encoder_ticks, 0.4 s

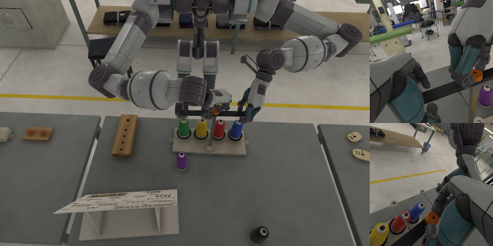R joints 88 26 -59 103 104 -86 -47, 575 73 1081, -4 5 -100, -50 86 7, 15, tips 25 34 133, 26 82 136, 8 56 87. L joints 71 71 -54 140 44 -64 78, 572 177 1062, 13 -35 -93, -99 -2 -13, 21, tips 24 -29 134, 25 -87 135, 9 -54 93. Torso joints 491. Base. Camera 1183 -31 1850, -58 -2 -81, -5 100 0
3047,2344,1372,3216,3228,1068,1509,15,25,34,133,26,82,136,8,56,87,2852,2852,1437,3644,2550,1325,2931,21,24,-29,134,25,-87,135,9,-54,93,491,0,0,2048

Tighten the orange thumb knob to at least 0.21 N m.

3047,2345,1372,3216,3228,1068,1510,11,7,37,133,42,78,136,9,56,86,2852,2852,1437,3644,2550,1325,2931,21,24,-29,134,25,-87,135,8,-54,93,491,0,0,2048
